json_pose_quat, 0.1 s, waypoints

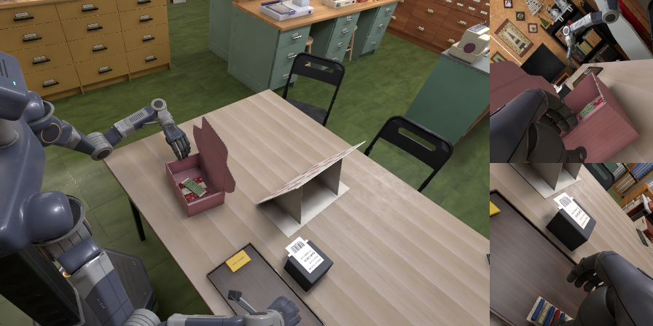R 491 -579 100, 2 -6 -100, 97 24 0, 54, tips 15 12 124, 21 81 126, 4 82 126, -12 82 121, -27 84 109. L 515 161 80, 10 -55 -83, 6 83 -55, 30, tips 15 -24 125, 21 -69 125, 3 -69 125, -12 -70 122, -27 -72 110. Base. Camera 197 -702 992, 43 55 -71, 85 -52 11
{"right": {"position": [0.491, -0.579, 0.100], "rotation": [0.025, 0.615, 0.788, -0.017], "gripper": 0.054, "thumb": [0.015, 0.012, 0.124], "index": [0.021, 0.081, 0.126], "middle": [0.004, 0.082, 0.126], "ring": [-0.012, 0.082, 0.121], "little": [-0.027, 0.084, 0.109]}, "left": {"position": [0.515, 0.161, 0.080], "rotation": [0.058, 0.013, 0.956, -0.288], "gripper": 0.030, "thumb": [0.015, -0.024, 0.125], "index": [0.021, -0.069, 0.125], "middle": [0.003, -0.069, 0.125], "ring": [-0.012, -0.070, 0.122], "little": [-0.027, -0.072, 0.110]}, "base": [0.000, 0.000, 0.000]}

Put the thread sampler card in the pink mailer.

{"right": {"position": [0.492, -0.615, 0.090], "rotation": [0.027, 0.615, 0.787, -0.019], "index": [0.021, 0.082, 0.126], "middle": [0.003, 0.082, 0.126]}, "left": {"position": [0.515, 0.161, 0.076], "rotation": [0.056, 0.012, 0.956, -0.287], "gripper": 0.029, "index": [0.020, -0.066, 0.125], "middle": [0.004, -0.069, 0.125], "ring": [-0.012, -0.069, 0.122]}}
